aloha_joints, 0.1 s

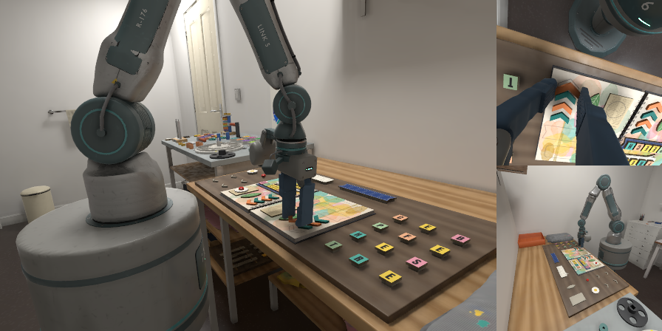R joints 8 22 138 13 23 -37, 378 -27 57, -3 9 -100, -30 95 9, 38. Torso joints 136. Camera 186 -606 319, 17 96 -23, 98 -19 -7
[0.138, 0.383, 2.404, 0.225, 0.398, -0.649, 0.43, 0.136]

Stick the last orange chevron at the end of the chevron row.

[0.139, 0.391, 2.405, 0.230, 0.390, -0.655, 0.38, 0.136]
